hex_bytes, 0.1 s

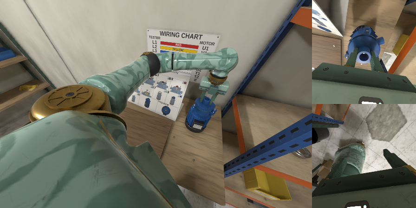R 329 611 -202, 0 100 -1, 47 -1 -88, 110. L 260 378 388, 0 100 -1, 92 0 -40, 36. Base. Head 55 46. Camera 598, 0 72 69, 100 0 0

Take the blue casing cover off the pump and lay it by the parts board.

8008008008008008000008018007D9800800800C4C800800800800800
